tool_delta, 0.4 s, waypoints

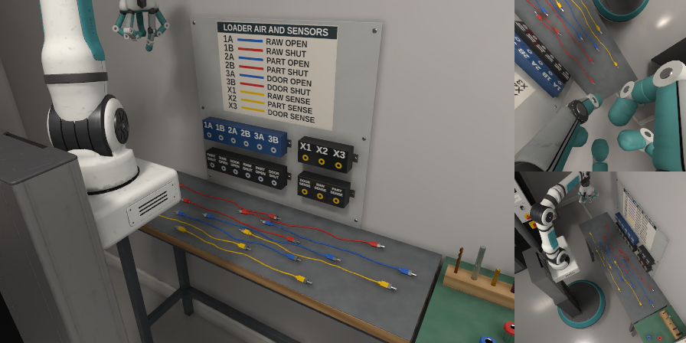R -326 173 1143, 0 100 0, -83 0 56, 24, tips 0 -10 150, 25 -9 108, 15 22 108, -13 18 110, -21 -7 111. Base. Camera 1646, -2 46 89, 100 4 0

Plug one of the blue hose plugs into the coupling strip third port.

R500500500500500500521t500477504i500500500m500500500r495507510l511503502 B500500500
